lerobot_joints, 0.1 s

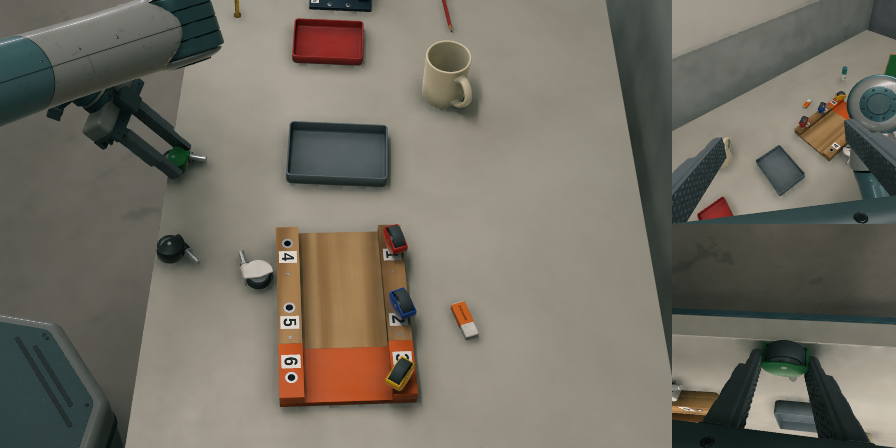R joints 80 -2 -133 103 -125 94 -12, 515 -83 21, 46 -49 -74, 72 69 0, 46. L joints 74 28 -40 114 -97 77 10, 604 -10 538, 30 -78 -54, -93 -37 1, 128. Torso joints 833. Camera 52 -1121 1392, 36 46 -81, 81 -58 3
{"right_j1.pos": 79.6, "right_j2.pos": -2.0, "right_j3.pos": -133.2, "right_j4.pos": 103.5, "right_j5.pos": -125.2, "right_j6.pos": 94.0, "right_j7.pos": -12.3, "right_grip.pos": 36, "left_j1.pos": 74.3, "left_j2.pos": 28.4, "left_j3.pos": -40.5, "left_j4.pos": 114.2, "left_j5.pos": -96.9, "left_j6.pos": 77.1, "left_j7.pos": 9.6, "left_grip.pos": 100, "t1.pos": 832.8}

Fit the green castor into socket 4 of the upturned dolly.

{"right_j1.pos": 81.2, "right_j2.pos": -1.6, "right_j3.pos": -132.3, "right_j4.pos": 105.6, "right_j5.pos": -124.1, "right_j6.pos": 95.0, "right_j7.pos": -12.0, "right_grip.pos": 28, "left_j1.pos": 74.3, "left_j2.pos": 28.4, "left_j3.pos": -40.5, "left_j4.pos": 114.2, "left_j5.pos": -96.9, "left_j6.pos": 77.1, "left_j7.pos": 9.6, "left_grip.pos": 100, "t1.pos": 832.9}
